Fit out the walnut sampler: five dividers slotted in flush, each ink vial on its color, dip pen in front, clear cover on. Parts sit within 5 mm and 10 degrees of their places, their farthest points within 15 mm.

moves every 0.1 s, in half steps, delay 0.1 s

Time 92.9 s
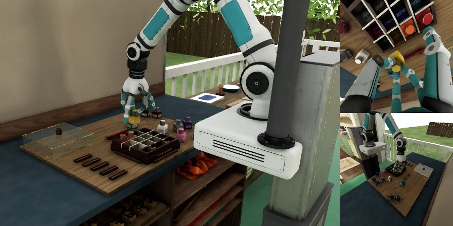C519 R469604566494599510417489555018t500483647i590471645m510513647r490513646l410471645e535475518

R522518450
R513524475499502501500
R508522490
R504510499
hold
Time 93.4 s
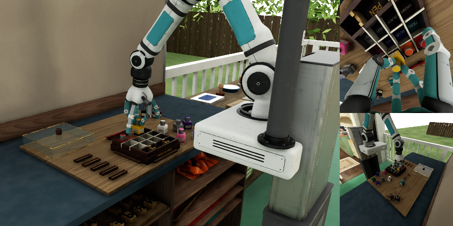C519 R473610557494599510419490557018t500483647i590471645m510513647r490513646l411471645e536473514

hold
R503500503496500498500
R501504504492498500500
R503510503
R503518500
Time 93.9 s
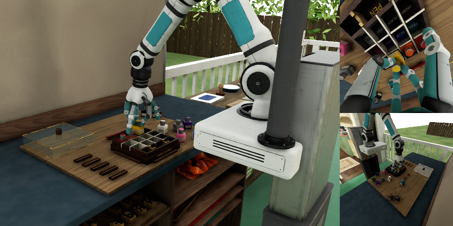C519 R473611557495600506418492557018t500483647i590471645m510513647r490513646l411471645e535474515

R501526499
R503530500
R503528500
R503522500t500505498m497496498r502497499
R503510500t500502499m499499499r501499499
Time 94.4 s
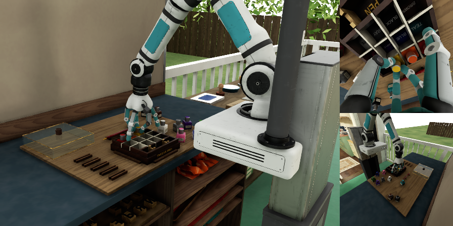C519 R473619557495600506418492557018t500483647i590471645m510513647r490513646l411471645e531477518

Rt500499500m500501500r500501500
R503498500
R503494500t500499500m501500500r499501500
R503484500t500499500m501501500
R506472500
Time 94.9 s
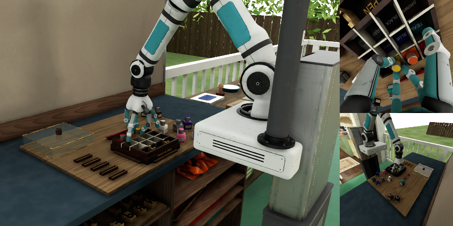C519 R473619557495600506418492557021t500481647i589471645m511515647r490515647l411471645e530477519

R515464508500504500500t500496500m502503500r498503500
R529466514499508499500t500495500i511496494m503504500r497504500l489496494
R551478527497514500500i516495490l484495490
R570492539497520500500i516495489l484494489
R583498544497524500500i514496490l486495490
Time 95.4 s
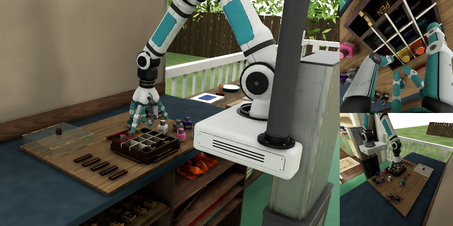C519 R481612562495600505423493564031t500476647i600468639m514519647r487518646l400468639e537473517

R587498545497526500500i509497492l491497492
R588498547496526498500i506498495m500500499l494498495
R587498546496526498500
R587498546499524499500i502499498l498499498
R588500544499524499500l499500499
